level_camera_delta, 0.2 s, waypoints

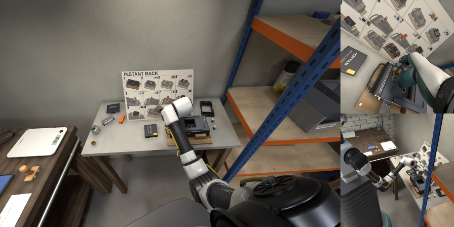R 30 596 529, -1 100 0, -5 0 100, 13, tips 15 32 124, 24 60 125, 5 60 125, -10 41 57, -22 41 52. Base. Head -26 46. Camera 1537, 0 72 69, 100 0 0

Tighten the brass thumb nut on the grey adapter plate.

R500500501500555499487t501512496i498492498m500493497r500500500l500501499 B500500500
